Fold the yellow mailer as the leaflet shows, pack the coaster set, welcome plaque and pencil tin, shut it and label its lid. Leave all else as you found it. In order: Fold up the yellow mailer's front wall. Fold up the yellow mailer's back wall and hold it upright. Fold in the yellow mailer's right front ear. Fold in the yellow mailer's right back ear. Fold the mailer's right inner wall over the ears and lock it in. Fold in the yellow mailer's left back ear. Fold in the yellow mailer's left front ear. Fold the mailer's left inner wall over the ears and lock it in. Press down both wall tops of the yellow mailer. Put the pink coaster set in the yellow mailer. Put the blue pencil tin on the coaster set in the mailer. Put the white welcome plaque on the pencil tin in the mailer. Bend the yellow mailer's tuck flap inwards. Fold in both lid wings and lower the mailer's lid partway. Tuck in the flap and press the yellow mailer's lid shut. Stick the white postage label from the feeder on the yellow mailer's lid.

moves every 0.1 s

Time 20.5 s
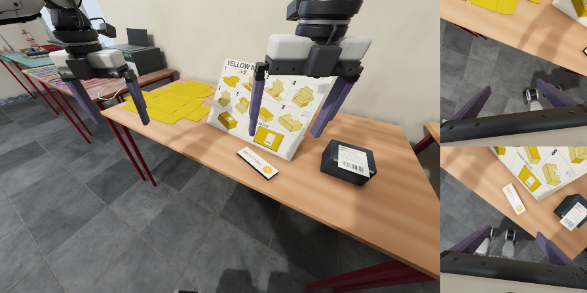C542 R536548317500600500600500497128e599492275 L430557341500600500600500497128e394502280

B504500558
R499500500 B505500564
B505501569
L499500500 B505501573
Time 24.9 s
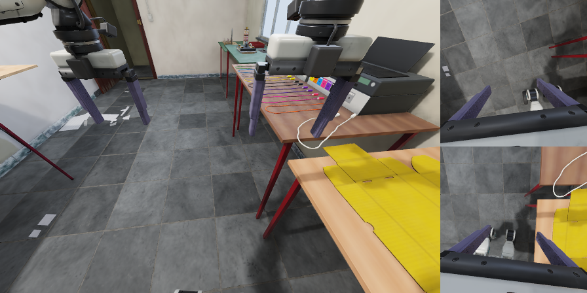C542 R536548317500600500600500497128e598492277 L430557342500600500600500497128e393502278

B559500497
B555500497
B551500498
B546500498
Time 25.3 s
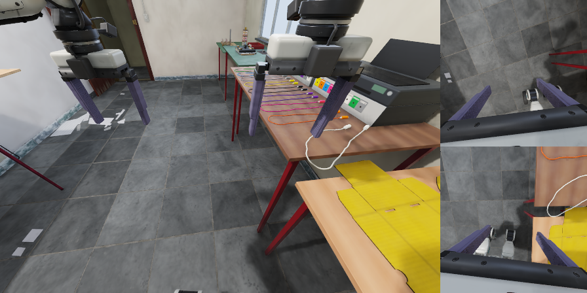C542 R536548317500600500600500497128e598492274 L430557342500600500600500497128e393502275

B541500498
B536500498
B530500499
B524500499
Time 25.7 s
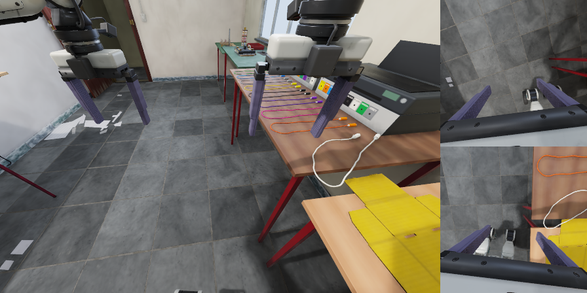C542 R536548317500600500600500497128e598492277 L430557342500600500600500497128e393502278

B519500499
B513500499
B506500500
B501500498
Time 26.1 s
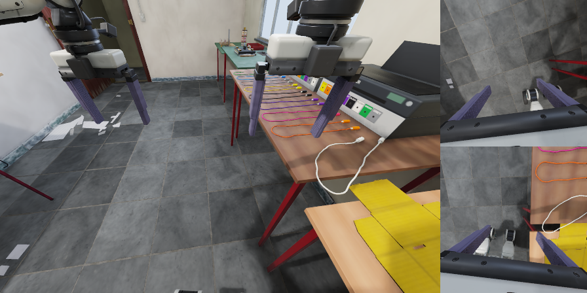C542 R536548317500600500600500497128e598492277 L430557342500600500600500497128e393502278

B499500493
B500500485
B500500478
R501500500 B500500471
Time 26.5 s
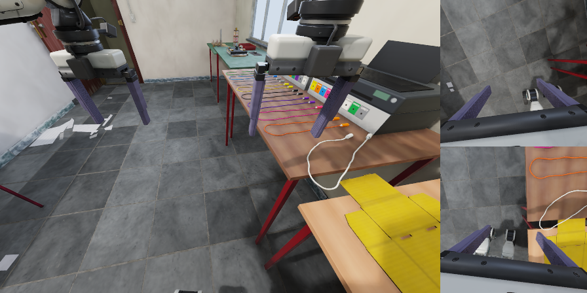C542 R536548317500600500600500497128e598492278 L430557342500600500600500497128e392502277

L501500500 B500500464
B501500457
B501500451
B500500445
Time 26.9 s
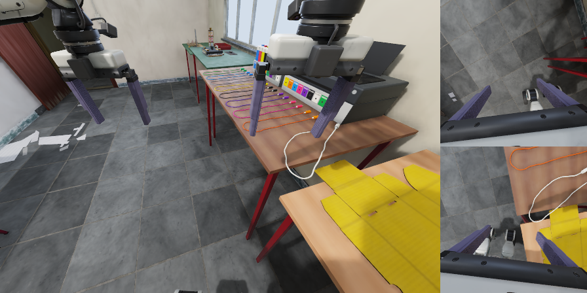C542 R536548317500600500600500497128e597492279 L431557342500600500600500497128e392502276

B500500440
R501500499 L501499500 B500500436
B500500432
B500500428
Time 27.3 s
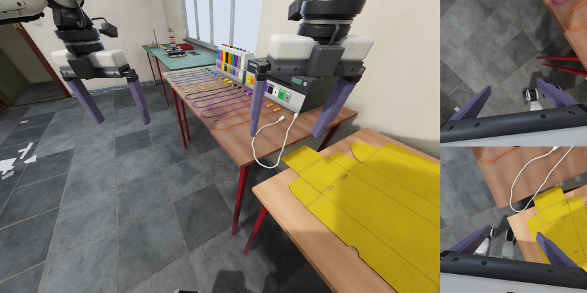C542 R537548317500600500600500497128e599492276 L431557342500600500600500497128e393502278

L500500500 B500500424
B500500422
B500500421
B500500419
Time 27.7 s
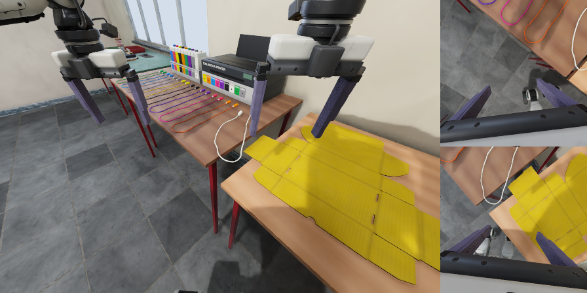C542 R537548317500600500600500497128e597492280 L431557342500600500600500497128e391502275

B500500419
B500500419
B500500420
B500500421
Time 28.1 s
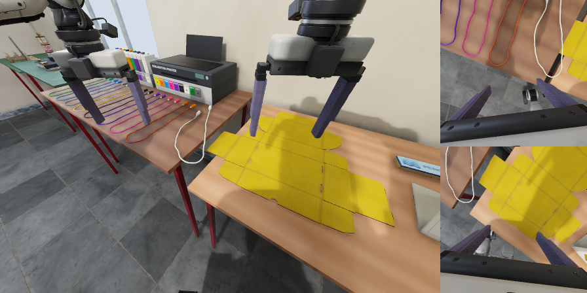C542 R537548317500600500600500497128e599492276 L431557342500600500600500497128e393502278

B500500424
B500500427
R500500500 B500500430
B500500434
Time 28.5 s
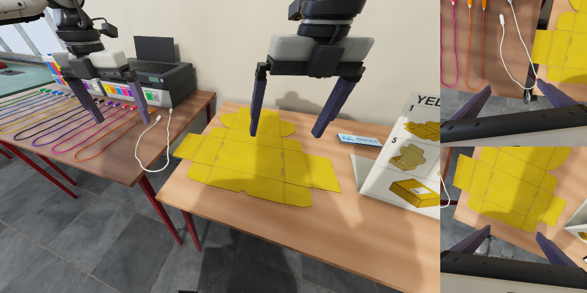C542 R537548317500600500600500497128e597492279 L431557342500600500600500497128e392502275

B500500439
B500500444
B500500450
R499500500 B500500456
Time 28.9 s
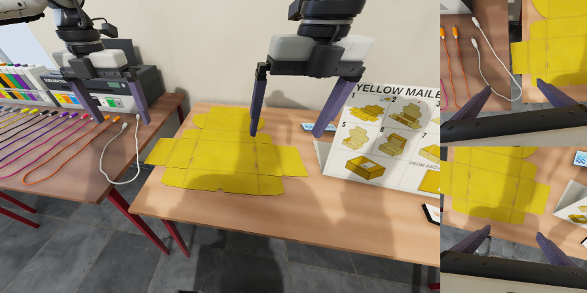C542 R537548317500600500600500497128e598493278 L431557342500600500600500497128e392502276

B500500462
L499500499 B500500468
B500500475
L499500500 B500500483
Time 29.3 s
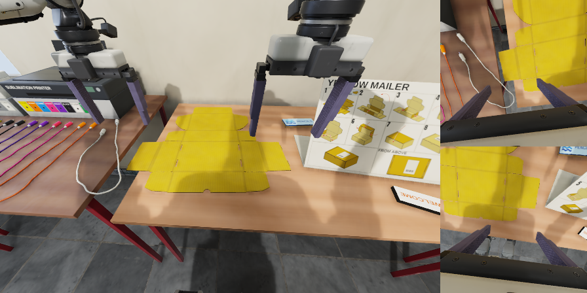C542 R536548317500600500600500497128e598492277 L430557342500600500600500497128e393502277

R499500500 L499500500 B500500490
hold
hold
R501506508500505500460 L500504504500495500460
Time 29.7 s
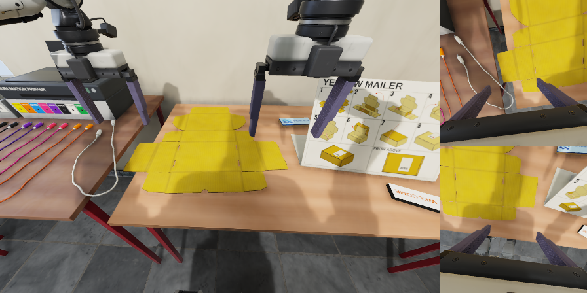C542 R536548318500600500600500496128e599492277 L430557342500600500600500498128e393502278

R503513517501512500460 L501509508500489500460
R504520527502520501460 L501514513500483500460
R505526534502525501500 L501518516500478500460
R506529539502527501460 L501523520501472500460
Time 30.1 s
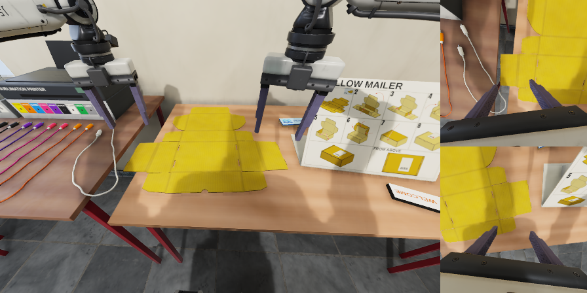C542 R538557328499600502595501469090e597496281 L431563347500600500597500522088e395504281

R506530540502528501460e490509512 L502526524501468500460
R506530540503529502460 L502526525501466499460
R506529540503529502460 L502527525501466499460
R506530540503529502460 L502527526501466500460
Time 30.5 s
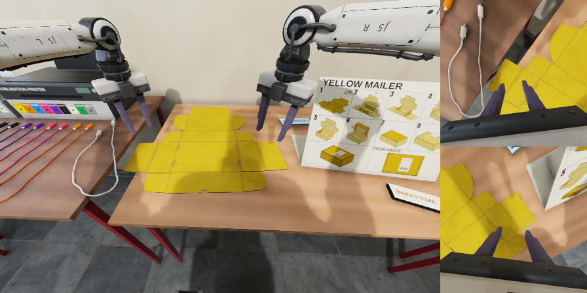C542 R540570346499600504572504431065e591502287 L431575358500600501574499568048e402509288

R505530540503528502460 L502527526501466500460e521510516
R506530540503528502460 L502527525501466500473
R506529540503529502460 L502526524501467500500
R506529539503528502479 L501523522501470499500
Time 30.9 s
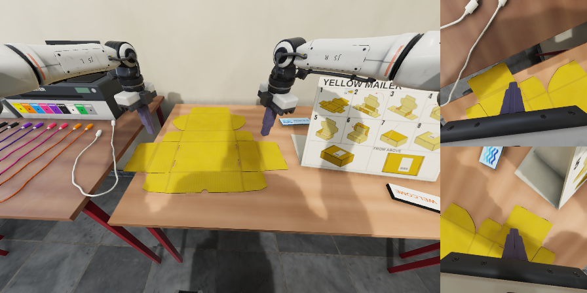C542 R543585366499600508530508405000e583511294 L432588370500600501524499597000e412515296

R505527537503526503500 L500519518501475499500
R504521530502521502500 L501514513501482500500
R503515521502515501500 L501510510501488500500
R501507511502508501500 L500505505501493500500
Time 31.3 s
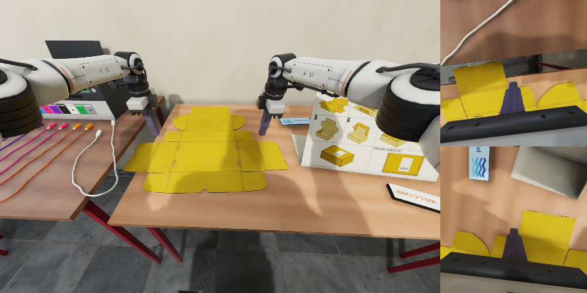C542 R545594377499599511502511401000e572521299 L432594375500600502499498600000e419521300

hold
hold
L500500500
R500500500
hold
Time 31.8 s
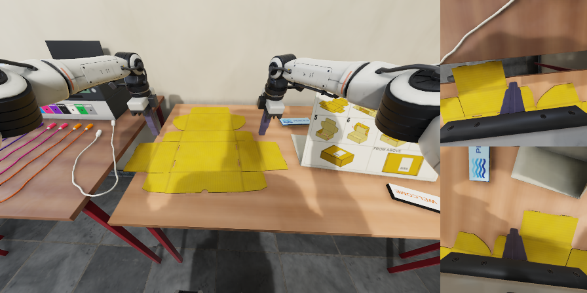C542 R545594377499599512501512401000e572521299 L432594376500600502498498600000e419521300

R499504500 L500504500
R499510501 L499511500
R498515502500499500500 L498516500
R498516502 L498517500
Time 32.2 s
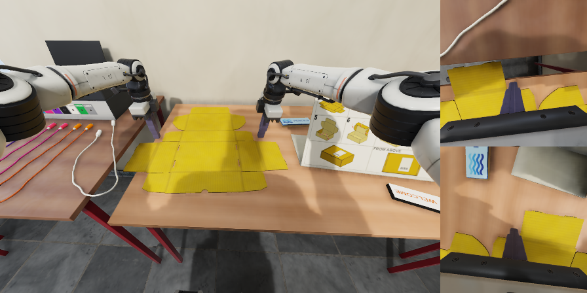C542 R544599378498599512502512401000e571523300 L432599376500600502498498600000e419523300

R498513496498500500500 L498512496499500500500
R499506488495500499500 L499506489498500500500
R499502480493501499500 L499501483
R499500474492501499500 L499499479499501500500
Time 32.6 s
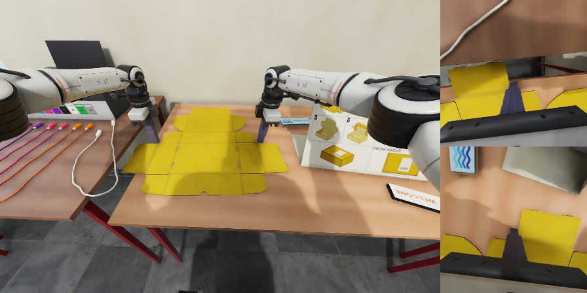C542 R544601372500600504501504400000e571525300 L431601370500600500498500600000e414523299

R500500471494501499500e516486495 L499499476
R500500470497501500500 L500500474500501500500e477485486
R500500467499502500500 L499500473500502500500
R499500467 L500500472
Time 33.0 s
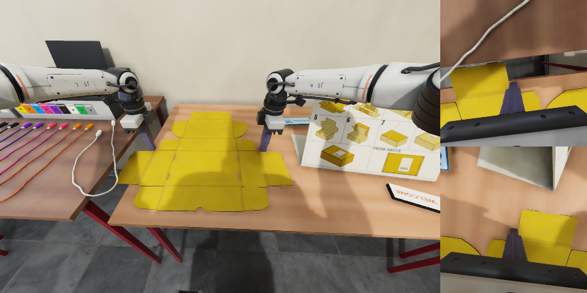C542 R544601358501600500499500400000e581518297 L431601358500600501501499600000e403517292

R499500468500501501500 L500500473499501499500e477499485
R499500470499501501500 L500500475499501499500e479502486
R499500473499501500500 L499500478499501500500e484500488
R499500477 L499499482500501500500
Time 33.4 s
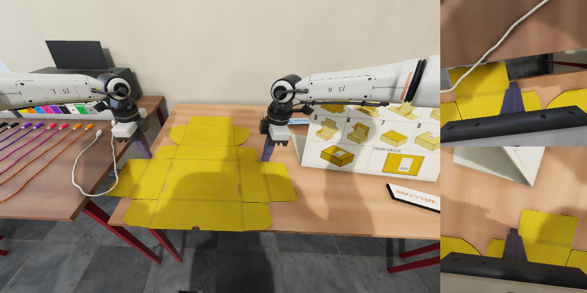C542 R543601346500600501498501400000e591512292 L431601349500600500502500600000e394516286

R500497484 L500497487500501500500
R500493493 L500493494
R497487499 L502488500
R492481501 L506484502
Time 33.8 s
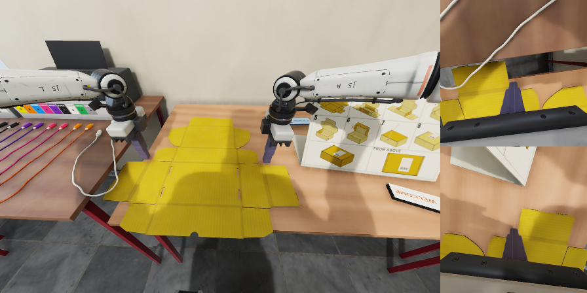C542 R543598342500600500498500400000e593509290 L431598346500600501503499600000e392514283

R484482491501500500540 L517484500499500498530
R474489474504501500540e496480492 L533487497499500495500
R468495462506501500540 L545491494500500492500
R467497458507500500540 L549496491500500490500e508498506
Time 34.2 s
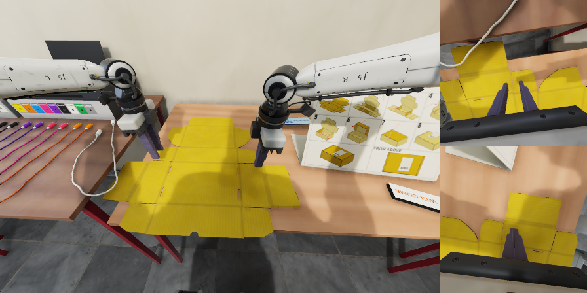C542 R533592332500600506497506400000e591501287 L445592345507600500503500600030e395513285

R467499458507499500540 L550498491500500490500
R467500457506500500540 L550499491500500490500
R466499457505500500540 L550499490499500490500
R466499458506500500525 L550498490499500490500
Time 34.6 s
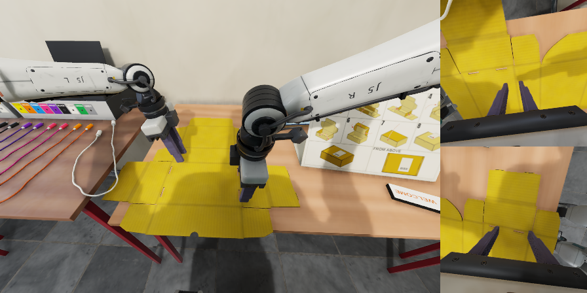C542 R516592311501598518498518402086e583493285 L470592340524597499503500600030e400513289

R467499458506500500500e463479494 L550498491500500490500e512502508
R467499457506500500500 L550498491500500489500e513502508
R470504461505500500500 L546501492500500490500
R475512467504501501500 L541507493500500492500
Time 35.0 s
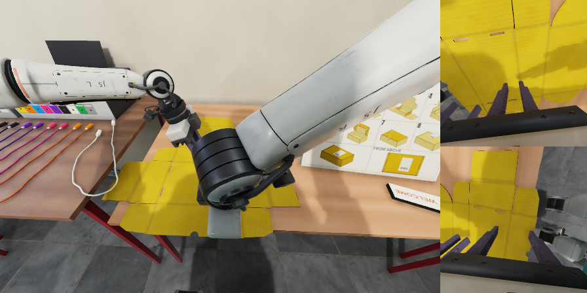C542 R503593293502596527498527404086e564484281 L491592337537593499503500600030e406515293

R483518479503501501500 L531514495500500495500
R493519492 L517519498
R499515499 L507519500500500499500
L502515500
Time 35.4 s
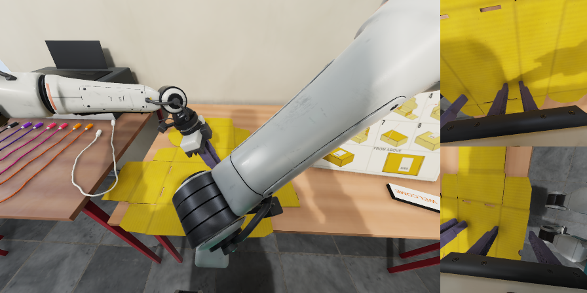C542 R499600289501596529497529404086e553485282 L498598336540592499503500600030e410519296

L500508500
L499505500
hold
hold
hold
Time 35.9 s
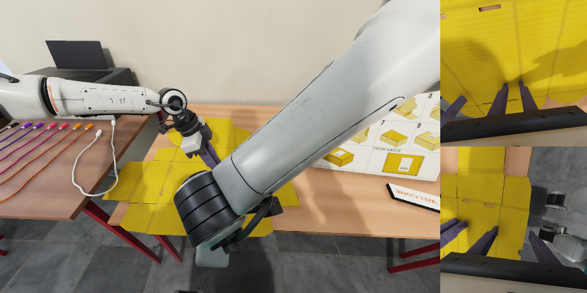C542 R499600289501596529497529404086e553485282 L499599336541591499503500600030e410520297

R500503504
R499506508
R499505509
R500501509
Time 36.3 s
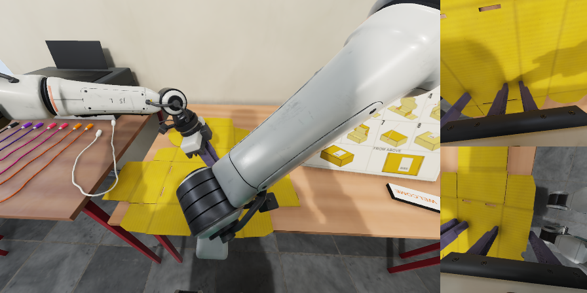C542 R499602292501596529497529404086e553487283 L499599336541591499503500600030e410520297

R500494507499500500500
R500487505498500500500
R500481507497500500500
R500479510497500500500
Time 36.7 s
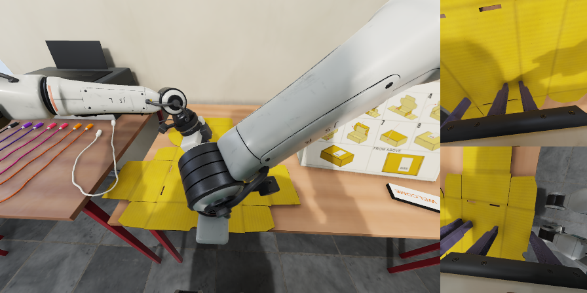C542 R499596294501597525497525403087e558486284 L499599337541591500502499600029e410520297

R500480515497500501500
R500480520497500501500e516500500
R500483524498500500500
R500487523498501500460
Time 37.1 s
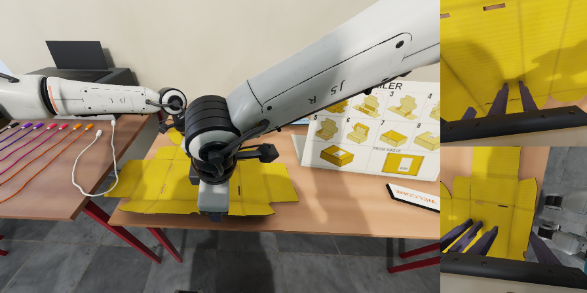C542 R500589301501598519498519402086e565487284 L498599337541591500502499600029e410520297

R500492516499501500460
R500495509500500501460
R500498501499500501460
R500499495497500500460
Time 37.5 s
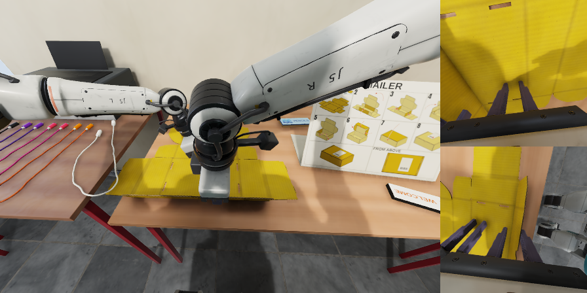C542 R500587303500599516497516401036e567489285 L498600337541591500502499600030e410520297

R500500493495500500464
R499500493495500500500
R500501493
hold
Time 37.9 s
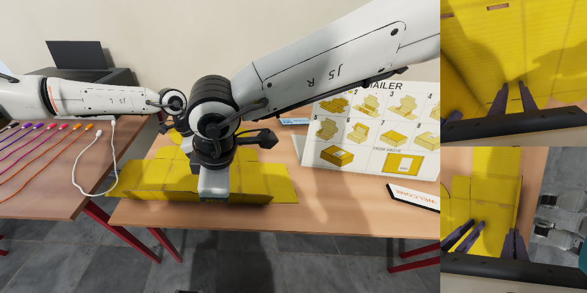C542 R499586301500599513497513401003e568489286 L499600336541591499503500600030e410520297

R500502496
hold
R500502496497500500500
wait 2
L495496501
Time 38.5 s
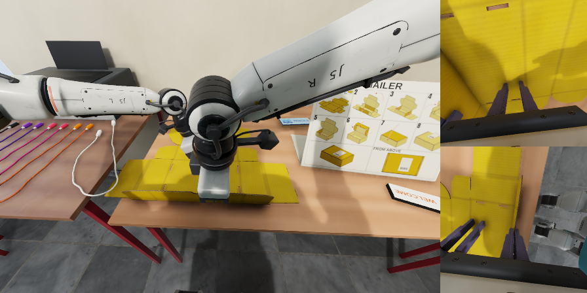C542 R499586301500599513497513401003e568489286 L498599336541591499503500600030e410520297

L488487502500500500520
L476480506500500496500
R500503499497500500500 L464481509500500493500
R500503501492500500500 L457484511500500491500e464507479
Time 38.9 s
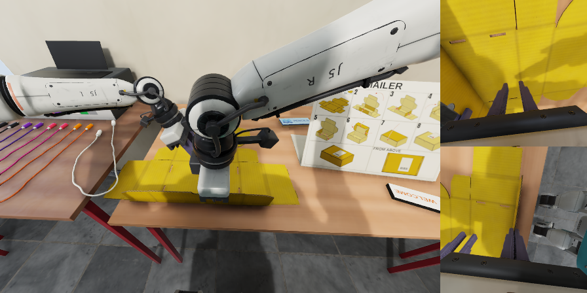C542 R499586300500600510497510401003e568490286 L486592338547588499503500600038e400520291

R500502504486500500500 L456487512499500491500
R501503509480500500500 L456488512499500491500
R501504512475500501500 L456489512499500491500
R501506512472501501500 L459489512495497490500
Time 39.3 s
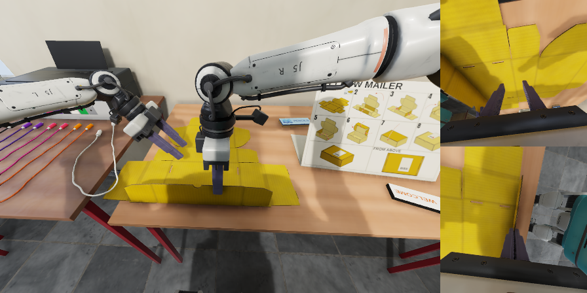C542 R500586305499597478497478403003e569502293 L466586343560580498502501600050e387525282

R500508512473501501500 L465489512490493489500
R500509511474500501500 L477491511485488489500
R500509510476500500500 L490494509480485489500
R500508508480500500500 L498496508477483489500
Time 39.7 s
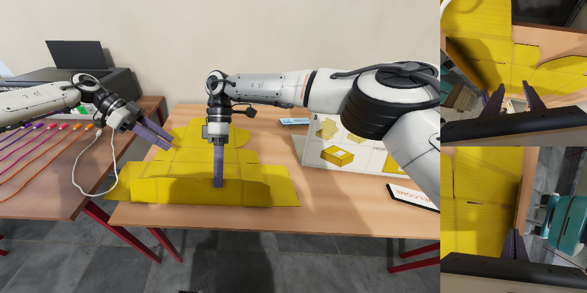C542 R500589310498581442498442419002e559521300 L457583348574567492485528595050e385530281

R500507506485500500500 L501496508475481490500
R500503501496500500500 L501496507474481489500e505506505
R500500496508500499500 L502496508474481489500e503506503
R501497492517500499500 L502496507476482490500
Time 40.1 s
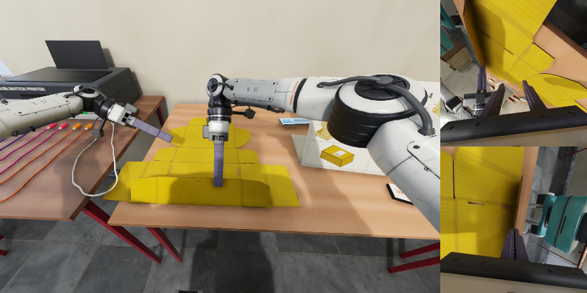C542 R500589310498579439498439421002e555525300 L458581351585552492469561573050e387534283

R501496489522500499500e532457492 L501497506478484491500
R504496487524500499500 L500497506479484491500
R511496484524501498500 L501496507477483490500
R519496481523502499500 L501496507476482490500
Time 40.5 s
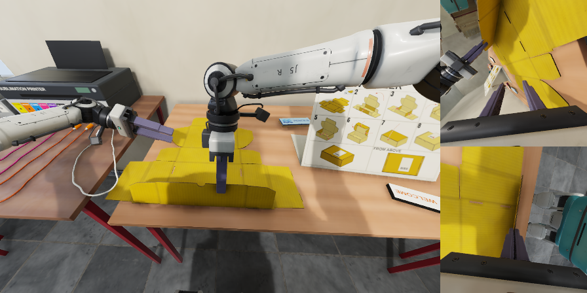C542 R503586304499597477496477403003e570505295 L458579354594535501467589532050e386538281

R523497481518503500500 L502496508476482490500
R524497483513503500500 L501496507477483490500
R523496485511503500500 L500497505482487493500
R523494486510503501500e524480477 L500499503489492496500
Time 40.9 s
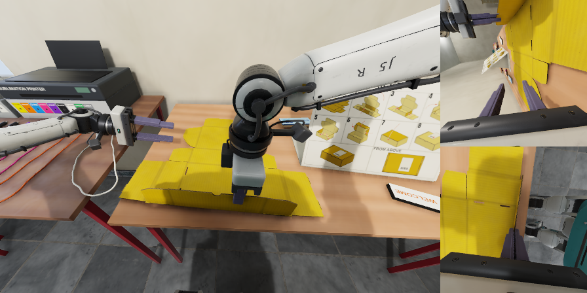C542 R514585297498600499491499400002e583493285 L459577356596525513475597497050e382540277

R520489489508502504500 L500499502495496498500
R516485492506502507500
R514482494504501509500
R512481496503501510500
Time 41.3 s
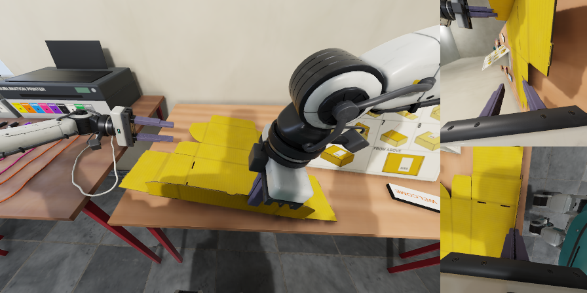C542 R521578293487599509489507401002e598489274 L459577357596524515477597494050e381540276

R511483497502501509500
R508487497502501506500
R504493498501500503500
hold
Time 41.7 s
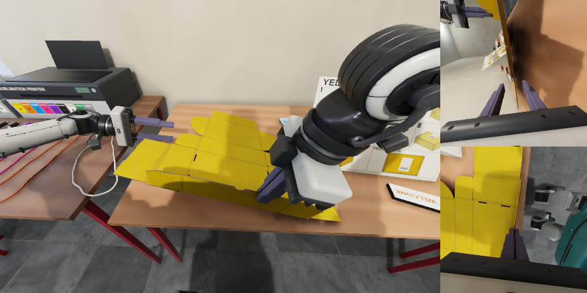C542 R524573292479597511487509401002e609492267 L459577357596524515477597494050e381540276

hold
R500501500500500501500
hold
hold
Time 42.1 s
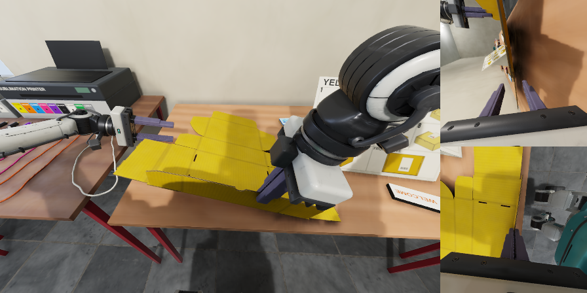C542 R524573292479597511487509401002e609492267 L459577357596524515477597494050e381540276

L509503500500502499500
L520506500501506499500
L532509498500510499500e523505524
L539510497498512499500e531506529
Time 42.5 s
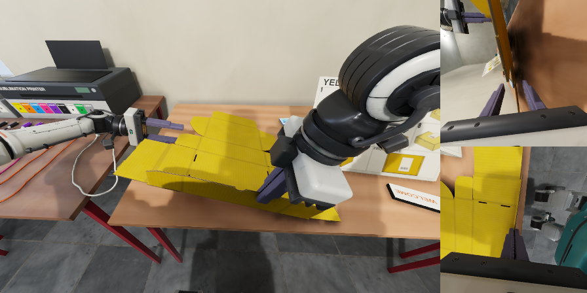C542 R524573292479597511487509401002e609492267 L469580356597523504478597496050e387541282

L541509496497514499500e538508530
L539509495497514499500
L537509496497514500500
L534508496497513500500
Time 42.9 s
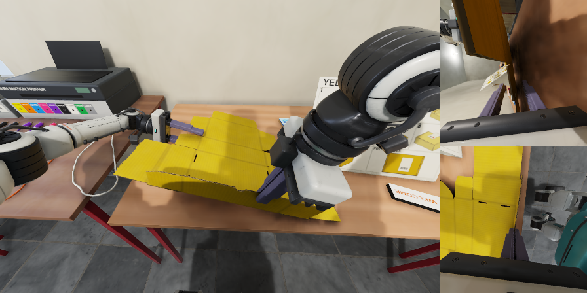C542 R524573292479597511487509401002e609492267 L486584355596521481478597497050e406546295

L527506497498510500500
L518505498498507500500
L509502499
L503501500500501500500
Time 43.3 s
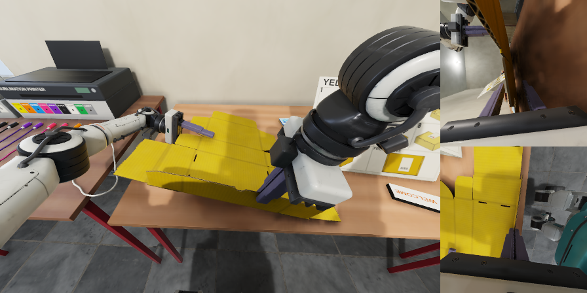C542 R524573292479597511487509401002e609492267 L493586354594520472478597496050e421550301

hold
L500500500500500500460
L500500500500500500460
L500500500500500500460
L501500500
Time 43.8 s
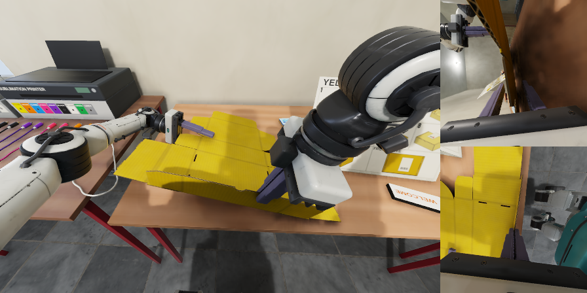C542 R524573292479597511487509401002e609492267 L493586354594520472478597497042e422551301

L500500500500499500460
L500500500500500500479
L500500500500500500500
hold
